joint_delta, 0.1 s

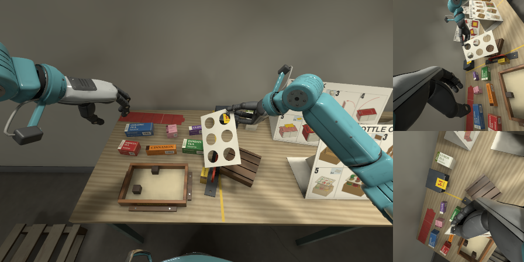R joints 46 37 -37 108 61 -78 159, 531 -116 288, 47 84 -27, 5 -33 -94, 0, tips 15 40 125, 23 51 125, 6 53 126. L joints 95 70 -78 135 73 -63 11, 418 217 370, 30 16 -94, -61 79 -6, 42, tips 15 -18 125, 24 -75 125, 6 -75 125. Torso joints 432. Base. Head 0 48. Camera 112 0 648, 67 0 -74, 0 -100 0

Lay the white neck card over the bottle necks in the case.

R468480520568450511630500t503507498i499495498m500496498 L500500500500500500500499t500500500i500500500m500499500 E500500
